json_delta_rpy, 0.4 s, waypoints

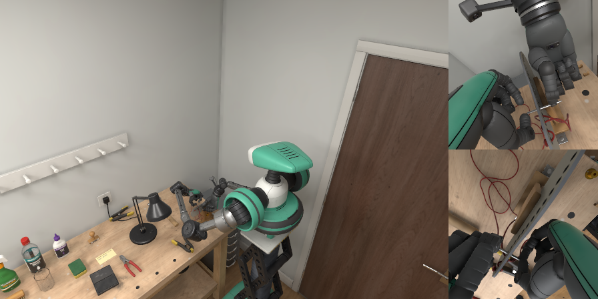R 416 98 150, 18 91 -37, -1 -38 -93, 0, tips 18 39 106, 20 51 108, 7 46 63, -10 43 56, -22 42 51. L 465 89 163, -18 -9 -98, -7 99 -8, 6, tips 18 -32 106, 18 -63 108, 6 -43 74, -10 -40 66, -21 -39 59. Base. Camera -566 968 1406, 58 -62 -52, -72 -70 3

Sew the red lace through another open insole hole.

{"right": {"position": {"x": -30.4, "y": -26.5, "z": 12.1}, "rotation": {"roll": -7.6, "pitch": -7.4, "yaw": 11.2}, "thumb": {"thumb_x": 1.9, "thumb_y": 15.9, "thumb_z": -10.1}, "index": {"index_x": 3.5, "index_y": -14.6, "index_z": -10.5}, "middle": {"middle_x": 0.0, "middle_y": -0.4, "middle_z": 0.4}, "ring": {"ring_x": -0.1, "ring_y": 0.2, "ring_z": -0.1}, "little": {"little_x": 0.6, "little_y": -0.5, "little_z": 0.3}}, "left": {"position": {"x": 14.5, "y": 26.6, "z": 61.7}, "rotation": {"roll": 7.2, "pitch": 3.4, "yaw": 22.4}, "grip": 0.07, "thumb": {"thumb_x": -0.5, "thumb_y": 0.1, "thumb_z": -0.1}, "index": {"index_x": 0.0, "index_y": 0.2, "index_z": -0.1}, "middle": {"middle_x": -0.2, "middle_y": -0.3, "middle_z": -0.3}, "ring": {"ring_x": 0.0, "ring_y": -0.1, "ring_z": 0.5}, "little": {"little_x": 0.7, "little_y": -0.1, "little_z": -0.4}}, "base": {"forward": -0.1, "left": 0.1, "turn_left": 0.0}}
